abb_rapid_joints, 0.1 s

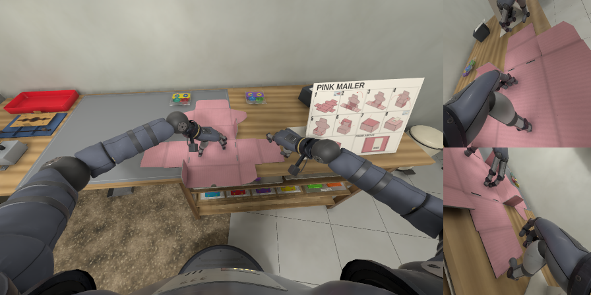R joints 23 59 -41 112 40 -35 5, 542 -242 36, 37 -2 -93, 72 64 28, 34, tips 15 13 110, 15 80 111, 6 44 74, -10 40 66, -21 39 59. L joints 58 29 -73 87 74 -52 -19, 549 25 15, 2 -1 -100, -37 93 -2, 95, tips 13 9 124, 21 -98 126, 3 -103 124, -12 -101 121, -28 -99 105. Torso joints 636. Base. Head -2 52. Camera 122 -2 580, 62 -2 -79, -3 -100 0
T_ROB_R: MoveAbsJ [22.8,58.7,-41.5,111.7,39.7,-35.1,4.9], vmax, fine, tool0;
T_ROB_R: g_MoveTo 34.4;
T_ROB_R: Set_thumb [15.1,12.7,110.1];
T_ROB_R: Set_index [15.1,80.4,111.2];
T_ROB_R: Set_middle [6.0,43.7,73.9];
T_ROB_R: Set_ring [-10.0,40.2,65.8];
T_ROB_R: Set_little [-21.1,39.1,59.5];
T_ROB_L: MoveAbsJ [58.3,29.2,-73.3,86.6,73.8,-51.8,-18.9], vmax, fine, tool0;
T_ROB_L: g_MoveTo 94.8;
T_ROB_L: Set_thumb [13.4,8.9,123.7];
T_ROB_L: Set_index [20.7,-98.4,126.0];
T_ROB_L: Set_middle [3.4,-103.3,124.0];
T_ROB_L: Set_ring [-12.4,-101.1,121.4];
T_ROB_L: Set_little [-27.7,-99.2,105.1];
Set_torso [635.7];
Set_base [0.0,0.0,0.0];
Set_head [-1.7,52.1];

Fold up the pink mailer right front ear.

T_ROB_R: MoveAbsJ [18.1,55.1,-39.2,120.3,28.8,-43.1,13.1], vmax, fine, tool0;
T_ROB_R: g_MoveTo 34.6;
T_ROB_R: Set_thumb [15.9,13.1,109.6];
T_ROB_R: Set_middle [6.0,43.7,73.8];
T_ROB_R: Set_ring [-10.1,40.4,65.8];
T_ROB_R: Set_little [-21.2,39.9,59.4];
T_ROB_L: MoveAbsJ [57.7,28.7,-73.9,85.4,73.9,-51.9,-19.5], vmax, fine, tool0;
T_ROB_L: g_MoveTo 91.1;
T_ROB_L: Set_thumb [15.4,5.9,124.7];
T_ROB_L: Set_index [20.9,-99.0,125.7];
T_ROB_L: Set_middle [4.4,-101.3,125.0];
T_ROB_L: Set_ring [-12.4,-101.2,121.4];
T_ROB_L: Set_little [-27.4,-100.5,103.9];
